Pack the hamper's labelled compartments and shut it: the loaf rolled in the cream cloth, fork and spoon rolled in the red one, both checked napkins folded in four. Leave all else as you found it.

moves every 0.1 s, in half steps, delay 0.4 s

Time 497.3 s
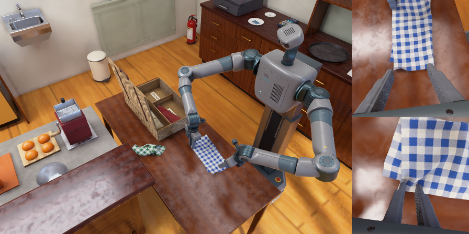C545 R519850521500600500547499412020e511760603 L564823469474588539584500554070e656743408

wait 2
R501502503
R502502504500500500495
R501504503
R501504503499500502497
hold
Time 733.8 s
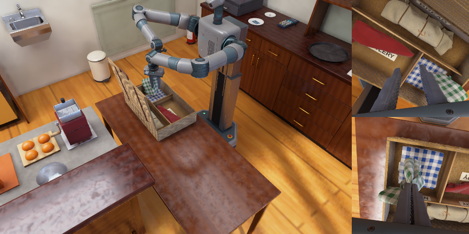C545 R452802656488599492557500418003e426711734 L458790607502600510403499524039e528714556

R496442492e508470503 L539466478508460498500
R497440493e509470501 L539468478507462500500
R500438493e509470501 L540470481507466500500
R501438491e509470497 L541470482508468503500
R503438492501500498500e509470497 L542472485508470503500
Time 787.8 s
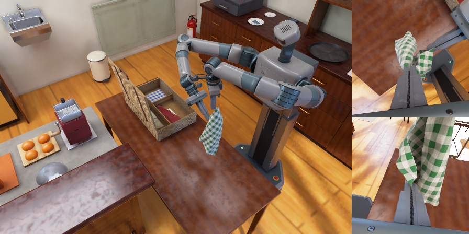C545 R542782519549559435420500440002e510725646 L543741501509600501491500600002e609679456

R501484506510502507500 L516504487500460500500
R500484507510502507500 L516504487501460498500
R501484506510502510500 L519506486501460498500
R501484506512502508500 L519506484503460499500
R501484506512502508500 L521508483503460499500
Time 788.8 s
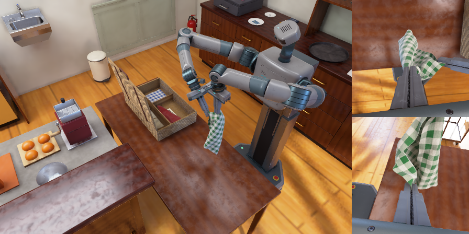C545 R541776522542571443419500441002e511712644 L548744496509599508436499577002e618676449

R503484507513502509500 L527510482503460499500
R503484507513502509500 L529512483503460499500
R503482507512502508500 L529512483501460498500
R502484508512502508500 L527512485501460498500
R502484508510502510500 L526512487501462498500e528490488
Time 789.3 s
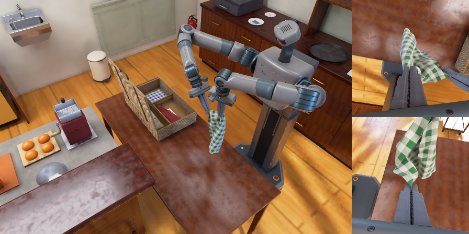C545 R541773524537578449419500442002e512706642 L553747492507599511416500555002e624675445

R502486508510502510500 L526512487503460499500e531490487
R502486508513500509500 L526514487503460499500
R502488508513500509500 L526514487503460499500
R501486506515500510500 L526516487503460499500
R500488507515500510500 L525516488503460499500
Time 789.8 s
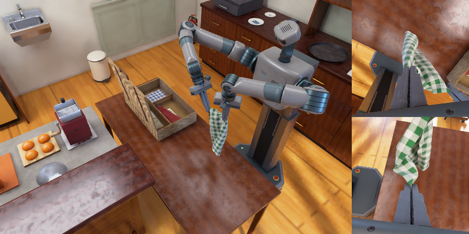C545 R541770525531584455418500443002e514698639 L558750489504599514404500528002e631673441

R500488507516500511500 L525518488503460499500
R500488510516500511500e513460467 L526516491502460501500
R500488510516500511500 L526518491502460501500
R500488510515500513500 L527518492503460502500
R500488510516500511500 L527520492504460501500
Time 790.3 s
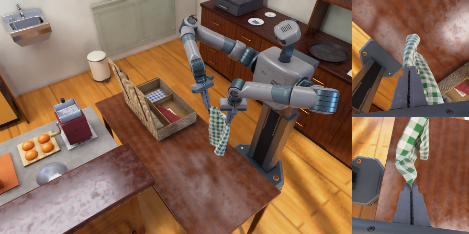C545 R541767527525590464418500443002e516691634 L563753486500599517400500498002e639671438

R499490509516500511500 L527520492504460501500
R499490509516500511500 L527522492503462499500
R499490509515500510500 L527522492502462501500
R500490507513500509500 L523518494502468501500
R501492506510500507500 L519514496502476501500
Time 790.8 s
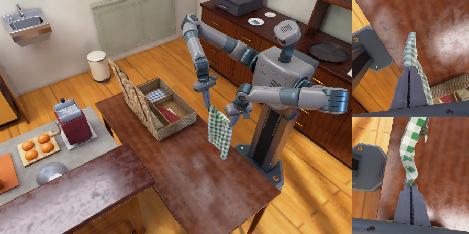C545 R540765529517595475418500443002e518683628 L568757484494598518405499469002e647669436

L511506498500486500500
R501498503
hold
hold
hold
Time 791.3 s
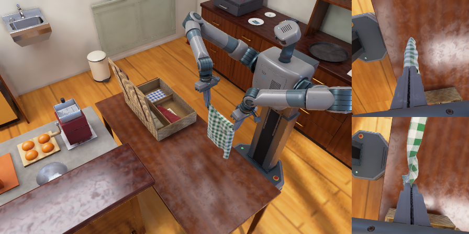C545 R540764530511598485418500443002e521677622 L573762482489598517416500446002e653667435

hold
hold
hold
hold
L501500503
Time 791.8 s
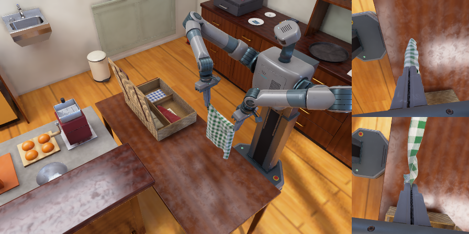C545 R540764530510598486418500443002e521677622 L573762482488598517417500444002e653667435

hold
hold
L502498501
hold
hold
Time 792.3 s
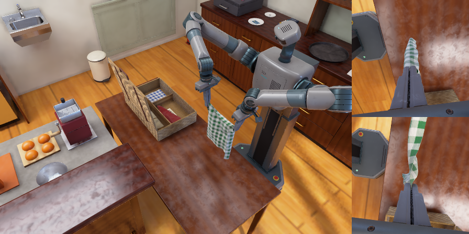C545 R540764530510598486418500443002e521677622 L573762482488598517417500444002e653667435

hold
hold
hold
hold
L503498499500498500500
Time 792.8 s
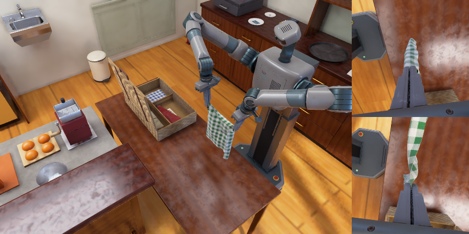C545 R540764530510598486418500443002e521677622 L573763482488598517417500444002e653667435

R503498502502500501500 L504498498498496499500
R503498502503500502500 L506498495495492497500
R501498503507500505500 L507498493493490495500
R501498503505502506500 L510498492492490494500
R501498503507500507500 L510498492490488493500
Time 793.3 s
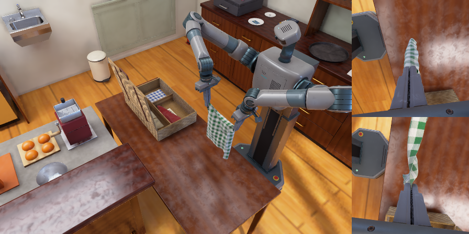C545 R540764530510598486418500443002e521677622 L573763482488598517417500444002e653667435

R501498503508500506500 L508498491490488493500
R499498504508500506500 L508498491490488493500
L508498491493490493500
R501498503505500503500 L507498493495492494500
L507498497495494497500
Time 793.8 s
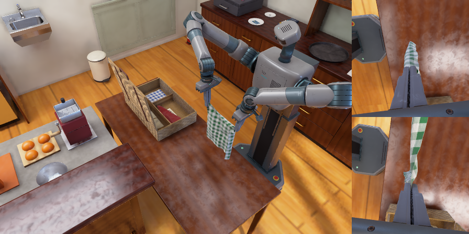C545 R540764530507599489418500443002e522675619 L574763481491599512421500438002e652664438

hold
hold
hold
hold
hold
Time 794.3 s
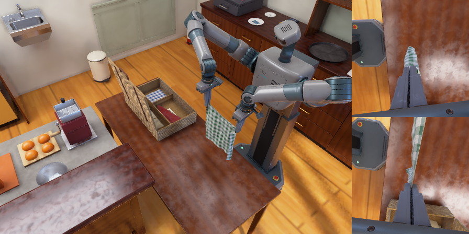C545 R539764531504600494418500443002e523673616 L575762479495600506426500433002e650661442

hold
hold
hold
hold
R492498494 L493500493
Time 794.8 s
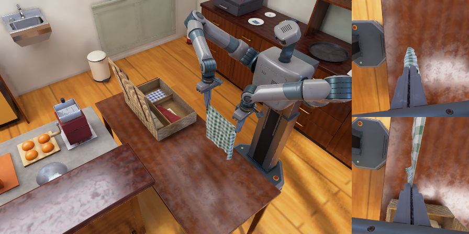C545 R539764531504600494418500443002e523673616 L575762479495600505426500432002e650661442

R480500486 L480500484500502500500
R464500475 L465500473
R452502467e492512470 L452502467500502500500
R446504463 L446502463500504500500
R447504461 L444504461
R447506461 L444504461500504500500
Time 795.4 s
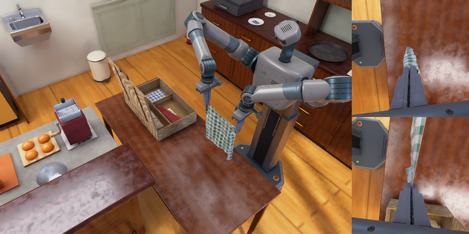C545 R538763530504600494418500443002e523674615 L574763478495600505426500433002e649661442

R447506461 L446506463499504502500
R444506461 L446508463499504502500
R444508461 L446508463501504503500
R446508463 L444508461
R447510461e495522455 L444510461501504503500
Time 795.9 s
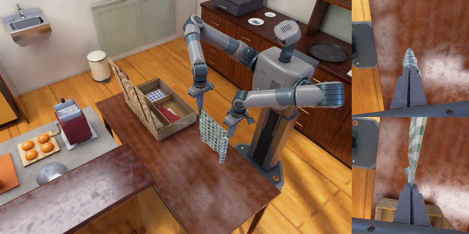C545 R527765522505600495418501443002e521677609 L563763470495600506424501435002e642666440

R447510461 L446510463
R446510463 L446512463
R447512464 L446512463499502502500
R447516464 L447516464
R447520464 L447520464502502501500
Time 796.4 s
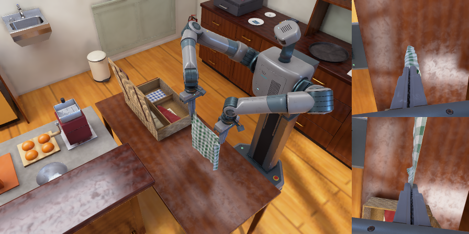C545 R515767513505600495418501443002e519682601 L550765462495600507422500437002e634673439

R447522464 L449522465502502501500
R450524463 L449524465e451562498
R450526463 L449526465499502502500
R452528464e501540442 L451528466499502502500
R452528467 L452528467499502502500
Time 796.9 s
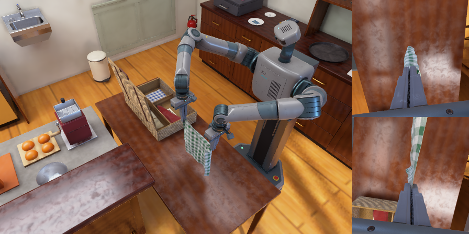C545 R502770505505600495418501443002e517688591 L538769454495600507421500438002e625681440

R460522473 L460524473501502503500
R471518482 L470518480
R485508490
L495502497
hold
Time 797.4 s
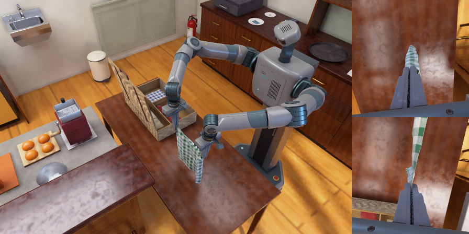C545 R491776497505600495418501443002e517696581 L527775446495600508420501440002e615692440

hold
R502498501
hold
hold
hold
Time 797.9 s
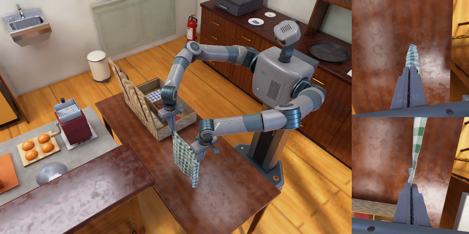C545 R487779494504600494418500443002e517699577 L523777443494599509420500440002e612696441

hold
hold
hold
hold
hold
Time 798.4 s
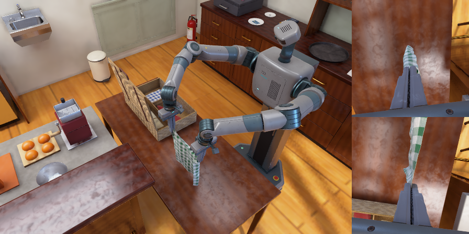C545 R487779494504600494418500443002e517699577 L522778443494599508420500440002e612696441

hold
hold
hold
hold
R505510503 L505508503500502500500
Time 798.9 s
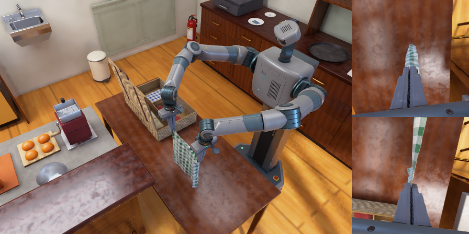C545 R487779494504600494418500443002e517699577 L523777443494599508420500440002e612696441

R508522506 L508522506
R513538509498500499500 L513538509502504501500
R518546512 L518548512503506502500
R523550516497500498500e489520516 L523550516503506502500
R530550520 L530550520503506502500
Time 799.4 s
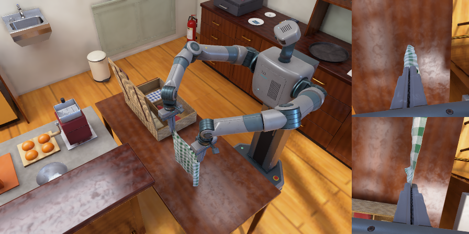C545 R487779494504600494418500443002e517699577 L523778443494599508420500441002e612696441

R535546524497500498500 L535546524503504502500
R537544528 L538544526503504502500
R540542527 L538540529503504502500
R541540528498500499500 L540540530503504502500
R541540528 L540540530503504502500
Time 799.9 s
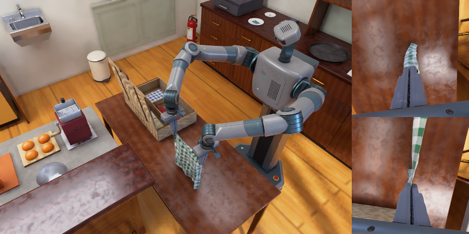C545 R491789497505600493418500443002e515702581 L526788446493599510417500444002e614699437

R541540528498500499500 L541540528503504502500
R541540528497500498500e493510517 L540540527503504502500
R541540528 L540540527503504502500
R540538527 L540540527503506502500
R541540528498500499500 L541540528504506501500
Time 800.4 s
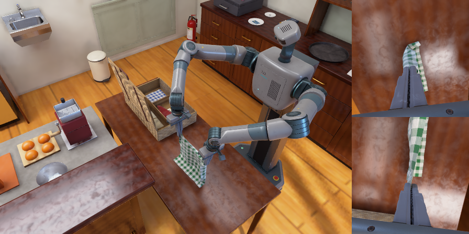C545 R498798502506599492418500443002e512704587 L534797451492599513416500446002e620701433

R541540528497500498500 L541540528504506501500
R541540528 L541540528503504502500e515526481
R538540529 L541540528503504502500e519538476
R540540527498502499500 L540540530503506502500e519540476
R541540528497502498500 L540540527503506502500e512536482
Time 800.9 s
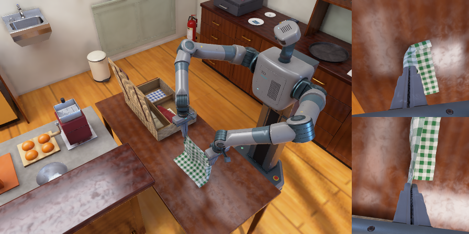C545 R507807508506599490418500443002e511705592 L542806457491598515414500449002e624703429

R541540528498500496500 L538540529503506502500e509528487
R541540528498500496500e490532518 L538540529504504501500e508522488
R541540528497500498500e487544523 L540538530504504501500
R540540530497500498500 L541540528504504501500
R541540528497500498500 L541540528503506502500e512534486
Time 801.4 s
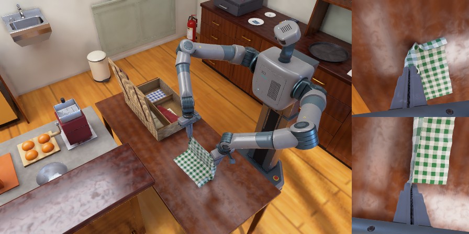C545 R515816513508599488418499443002e510707596 L550815463490598518412500453002e628708425

R541540528497500498500e491542520 L541540528503506502500e515550481
R540540527497500498500e489554524 L540540527503506502500e517548483
R540540527e488564531 L540542527e513544485
R538542526497500498500e490566529 L538542526503504502500e510544490
R538542526e492560522 L538544526502506501500e514554487
